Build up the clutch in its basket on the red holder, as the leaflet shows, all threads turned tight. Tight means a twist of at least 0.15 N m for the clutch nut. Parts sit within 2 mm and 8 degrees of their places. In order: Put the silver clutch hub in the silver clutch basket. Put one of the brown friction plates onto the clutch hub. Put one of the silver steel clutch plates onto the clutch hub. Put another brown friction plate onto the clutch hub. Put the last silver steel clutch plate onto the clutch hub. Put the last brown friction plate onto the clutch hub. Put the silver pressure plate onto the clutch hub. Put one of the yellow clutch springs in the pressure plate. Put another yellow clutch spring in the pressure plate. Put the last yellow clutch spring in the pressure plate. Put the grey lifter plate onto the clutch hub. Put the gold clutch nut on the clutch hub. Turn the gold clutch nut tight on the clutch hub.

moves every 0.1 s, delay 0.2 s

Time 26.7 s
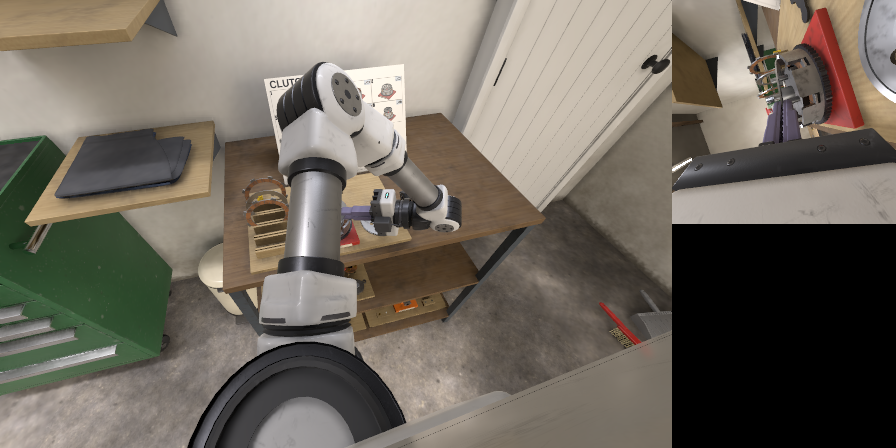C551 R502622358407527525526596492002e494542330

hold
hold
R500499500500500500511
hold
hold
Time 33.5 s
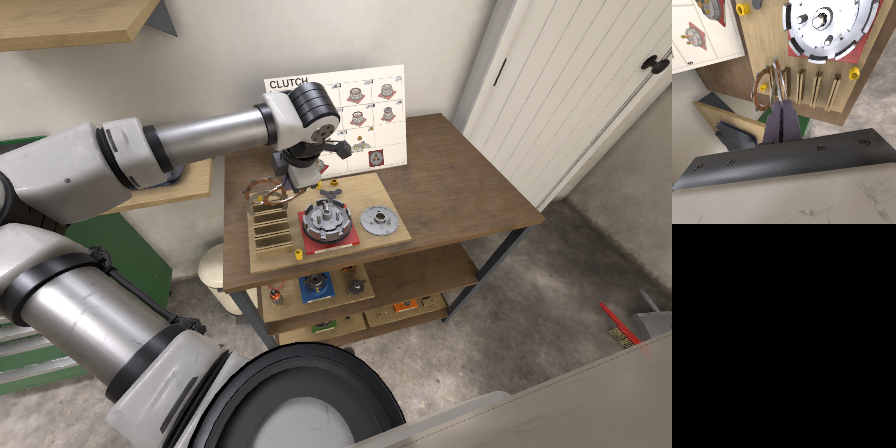C551 R473602360465587535540547421002e419545287

R529506497519488514500
R529506497520488514500
R529506496520488514500
R530507495519488515500e574490544
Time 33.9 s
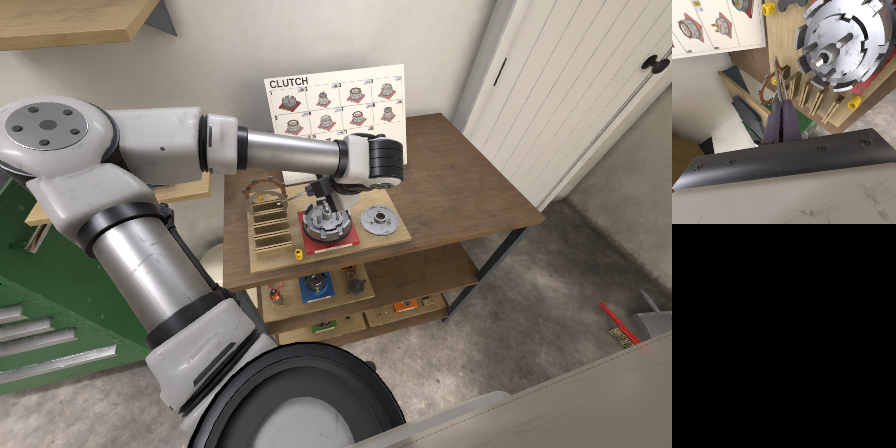C551 R483604359444568547539572442002e434540304

R528511495518488514500e588478534
R526514495517489512500e591478524
R519518496513492508500e573493516
R512522497508495505500e550506512
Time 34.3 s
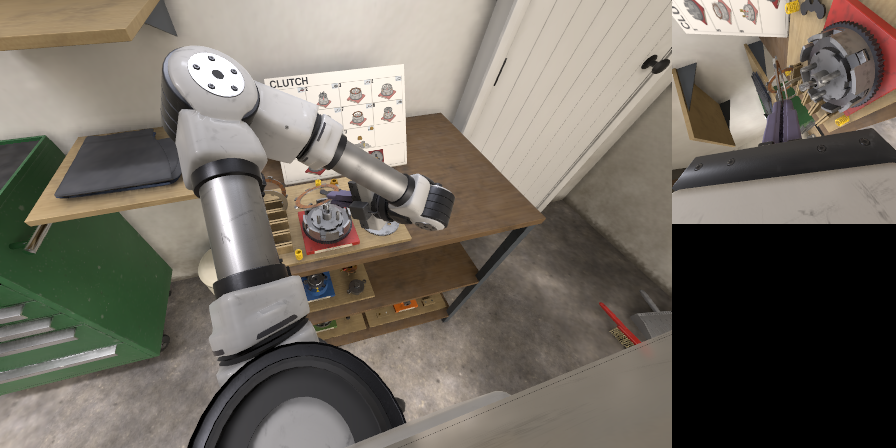C551 R496608357422537551527593475002e464536322

R506525498504498502500e528515511
R503523499501499501500e514517509
R501514500
R500505500
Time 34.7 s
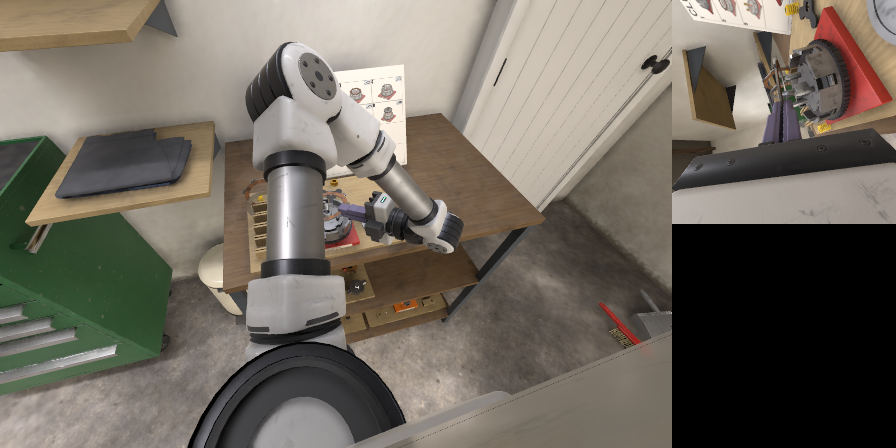C551 R501617356417526550522597487002e487537328

hold
hold
R500504500
R500507500
